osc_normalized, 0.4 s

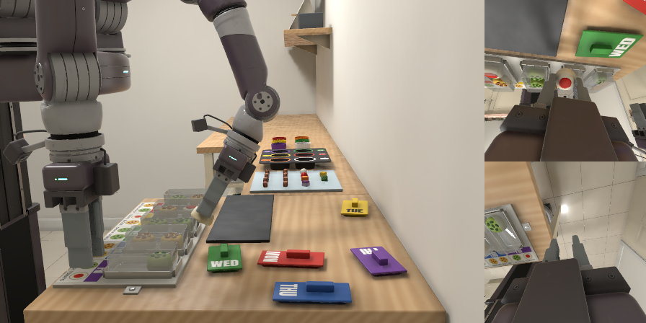R 225 -369 108, 0 0 -100, 0 -100 0, 28. L 330 -60 77, -50 -19 -85, 9 -98 16, 37. Base. Camera 487 -948 330, -9 98 -18, 100 9 -4

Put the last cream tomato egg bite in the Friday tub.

[0.000, 0.000, 0.000, 0.000, 0.000, 0.000, 0.40, -0.160, -0.208, 0.090, -0.162, -0.412, -0.610, 0.25, 0.000, 0.000, 0.000]
